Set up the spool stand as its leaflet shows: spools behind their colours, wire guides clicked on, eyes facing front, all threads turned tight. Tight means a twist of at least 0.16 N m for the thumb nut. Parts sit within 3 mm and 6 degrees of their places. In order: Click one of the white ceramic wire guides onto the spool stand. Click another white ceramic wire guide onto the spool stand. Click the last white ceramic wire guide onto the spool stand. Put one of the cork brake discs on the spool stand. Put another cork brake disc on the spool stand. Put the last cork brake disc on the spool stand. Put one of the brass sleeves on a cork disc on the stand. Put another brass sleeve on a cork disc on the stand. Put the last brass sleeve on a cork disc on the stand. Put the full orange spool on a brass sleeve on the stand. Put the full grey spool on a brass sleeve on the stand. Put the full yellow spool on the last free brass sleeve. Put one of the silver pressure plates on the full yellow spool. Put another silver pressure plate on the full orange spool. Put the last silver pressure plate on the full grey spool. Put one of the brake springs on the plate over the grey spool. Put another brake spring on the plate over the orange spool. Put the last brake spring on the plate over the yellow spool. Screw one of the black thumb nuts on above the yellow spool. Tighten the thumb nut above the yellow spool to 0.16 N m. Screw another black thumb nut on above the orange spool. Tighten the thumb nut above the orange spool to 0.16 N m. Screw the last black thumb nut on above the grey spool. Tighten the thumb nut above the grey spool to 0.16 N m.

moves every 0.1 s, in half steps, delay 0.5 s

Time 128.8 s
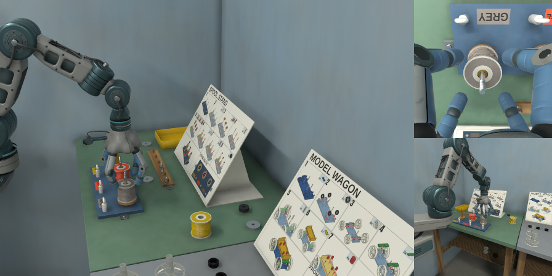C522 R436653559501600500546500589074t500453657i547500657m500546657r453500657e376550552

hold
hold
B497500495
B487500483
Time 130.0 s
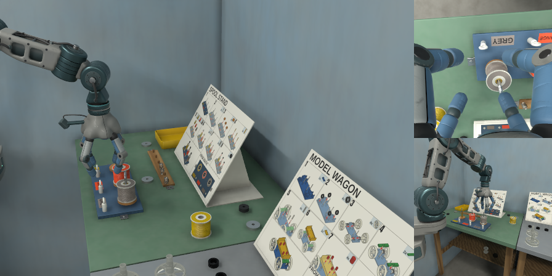C522 R422639543500600500554500584074t500453657i547500657m500546657r453500657e357547544

R505502505 B504500493
B517500481
R501502498 B529499464
B538498450
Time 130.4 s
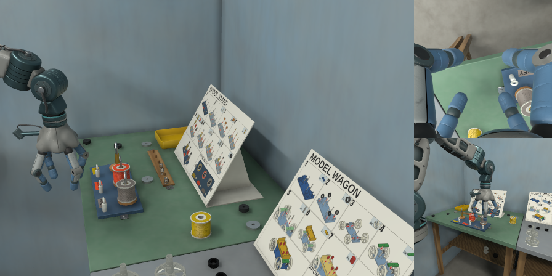C522 R400639523500600500567499574074t500453657i547500657m500546657r453500657e335547533

R501502496 B546498441
R500500498500502500500 B553497434
R501500498 B558496428
B559496427
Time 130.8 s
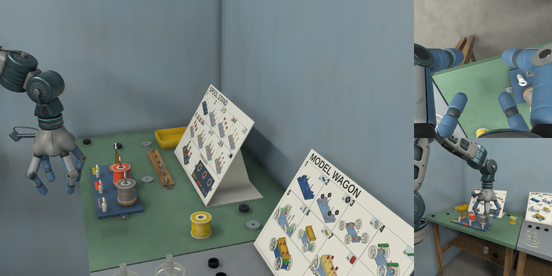C522 R402639517500600500570500571074t500453657i547500657m500546657r453500657e335547531

B557496431
B554497435
R498500500 B548497442
B540498451
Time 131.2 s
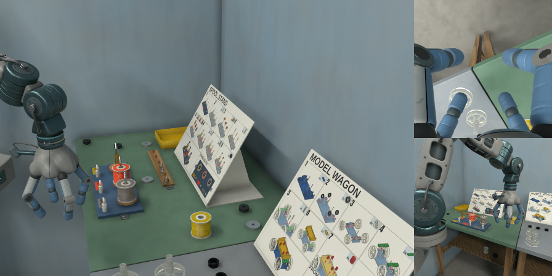C522 R411639486500600500583500556074t500453657i547500657m500546657r453500657e347547514

B531499463
B520499478
R501498504
R501498504500498500500 B502500505
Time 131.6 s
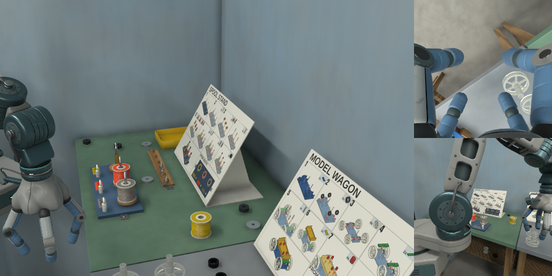C522 R414639450500600500593500538074t500453657i547500657m500546657r453500657e358547490

B503500517
B506500528
R502500501 B509500539
R501498504 B511500550
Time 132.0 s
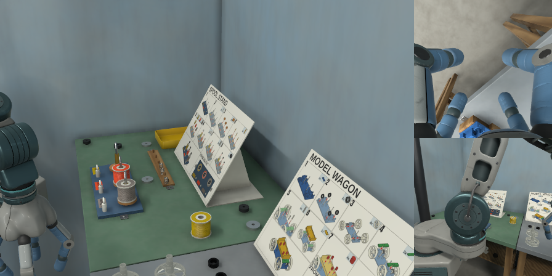C522 R413639432500600500596500528074t500453657i547500657m500546657r453500657e361547476

B513500559
B514501566
B516501571
R500500502 B517501575
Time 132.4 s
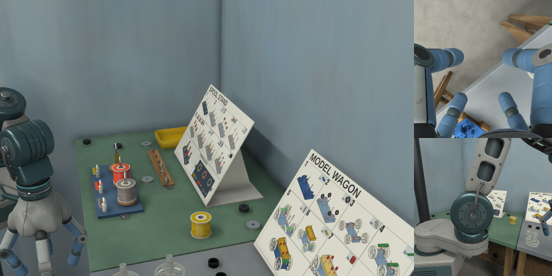C522 R421639437500600500594500535074t500453657i547500657m500546657r453500657e366547476

B517501577
B517501579
B517501578
B517501574
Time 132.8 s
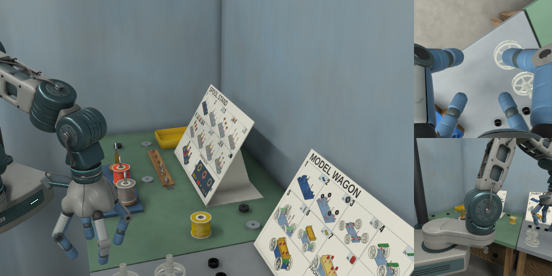C522 R443639454500600500586500551074t500453657i547500657m500546657r453500657e380547482

B516501569
B514501562
B512501554
B510500544
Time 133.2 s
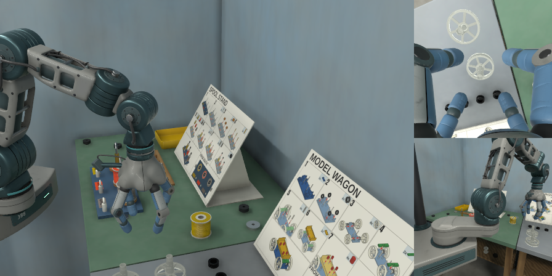C522 R465639480500600500572500570074t500453657i547500657m500546657r453500657e397547492

R500500498 B508500533
B505500522
B503500511
R499498496
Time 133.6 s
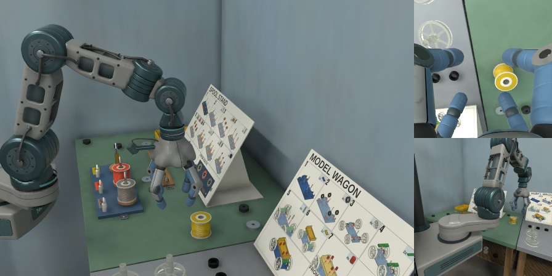C522 R479639506500600500556500583074t500453657i547500657m500546657r453500657e410547505

hold
hold
hold
R513516503 B500500500
